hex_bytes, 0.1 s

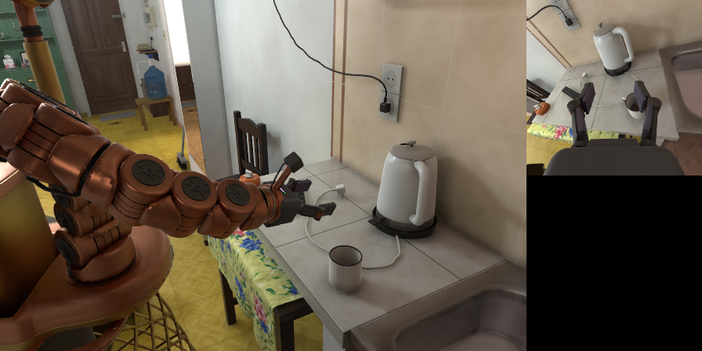R 87 361 642, 74 28 61, 54 30 -79, 65. Camera 1489, -3 43 90, 100 6 0

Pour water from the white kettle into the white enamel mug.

8188099227387C77FA730
